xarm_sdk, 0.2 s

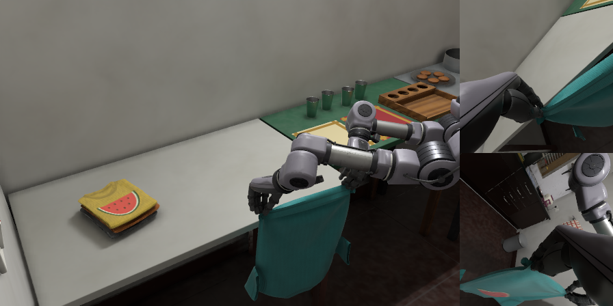R 439 11 947, 39 30 -87, -30 94 19, 0, tips 12 43 125, 21 51 126, 5 52 127, -11 47 122, -28 48 110. L 690 150 947, 17 6 -98, -58 81 -5, 0, tips 14 -42 125, 21 -56 127, 5 -52 127, -11 -47 122, -28 -49 109. Base. Camera 671 1087 1703, 10 -85 -52, -99 -11 -2
right.set_servo_cartesian([439.1, 10.5, 947.5, 167.7, 27.0, -167.9])
right.set_gripper_position(0)
right.move_thumb(12.2, 42.6, 124.6)
right.move_index(20.7, 50.7, 125.7)
right.move_middle(5.0, 52.5, 126.5)
right.move_ring(-10.7, 46.6, 122.1)
right.move_little(-28.3, 48.3, 109.5)
left.set_servo_cartesian([690.4, 149.7, 947.3, -176.9, 10.2, -143.6])
left.set_gripper_position(0)
left.move_thumb(14.2, -41.5, 125.1)
left.move_index(21.2, -56.2, 126.7)
left.move_middle(5.0, -51.8, 126.8)
left.move_ring(-10.7, -47.0, 122.0)
left.move_little(-28.4, -48.6, 109.4)
base.move(0.0, 0.0, 0.0)

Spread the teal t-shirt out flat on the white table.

right.set_servo_cartesian([439.1, 10.5, 926.5, 167.7, 27.0, -167.9])
right.move_thumb(21.1, 83.4, 100.6)
right.move_index(18.9, 26.4, 113.2)
right.move_middle(5.0, 38.4, 118.9)
right.move_ring(-10.2, 46.5, 122.1)
right.move_little(-28.5, 48.7, 109.4)
left.set_servo_cartesian([690.4, 149.7, 926.3, -176.9, 10.2, -143.6])
left.move_thumb(21.6, -84.1, 100.5)
left.move_index(19.1, -30.5, 114.2)
left.move_middle(5.0, -36.4, 118.5)
left.move_ring(-10.3, -47.0, 122.0)
left.move_little(-28.4, -48.5, 109.4)
base.move(0.1, -0.1, 0.0)
